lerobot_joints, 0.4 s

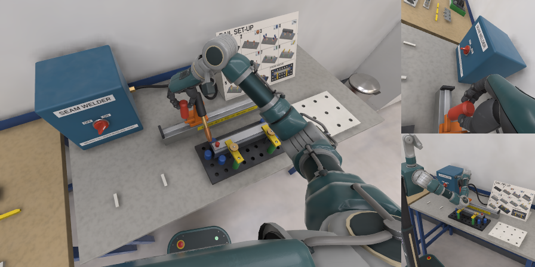R joints 44 27 -38 100 68 -85 -27, 521 -13 221, 0 -1 -100, 26 97 -1, 22, tips 15 28 124, 24 64 126, 6 66 127, -10 43 56, -22 42 51. Torso joints 845. Base. Head -9 59. Camera 121 -10 701, 50 -8 -86, -15 -99 0
{"j1.pos": 43.8, "j2.pos": 27.0, "j3.pos": -37.9, "j4.pos": 100.4, "j5.pos": 67.8, "j6.pos": -84.5, "j7.pos": -27.3, "grip.pos": 22, "thumb_x.pos": 15.4, "thumb_y.pos": 28.4, "thumb_z.pos": 124.2, "index_x.pos": 23.8, "index_y.pos": 63.6, "index_z.pos": 126.3, "middle_x.pos": 6.0, "middle_y.pos": 66.3, "middle_z.pos": 126.5, "ring_x.pos": -10.0, "ring_y.pos": 43.3, "ring_z.pos": 55.8, "little_x.pos": -21.8, "little_y.pos": 41.7, "little_z.pos": 50.7, "t1.pos": 845.3, "forward.pos": 0.0, "left.pos": 0.0, "turn_left.pos": 0.0, "pan.pos": -8.6, "tilt.pos": 59.3}

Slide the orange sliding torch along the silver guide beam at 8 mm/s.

{"j1.pos": 43.9, "j2.pos": 28.0, "j3.pos": -37.3, "j4.pos": 100.1, "j5.pos": 68.3, "j6.pos": -84.9, "j7.pos": -28.1, "grip.pos": 7, "thumb_x.pos": 16.1, "thumb_y.pos": 45.8, "thumb_z.pos": 118.9, "index_x.pos": 21.5, "index_y.pos": 50.1, "index_z.pos": 121.9, "middle_x.pos": 5.6, "middle_y.pos": 51.2, "middle_z.pos": 120.5, "ring_x.pos": -10.0, "ring_y.pos": 42.9, "ring_z.pos": 55.7, "little_x.pos": -21.1, "little_y.pos": 40.9, "little_z.pos": 51.4, "t1.pos": 845.4, "forward.pos": 0.0, "left.pos": 0.1, "turn_left.pos": 0.0, "pan.pos": -8.6, "tilt.pos": 59.2}
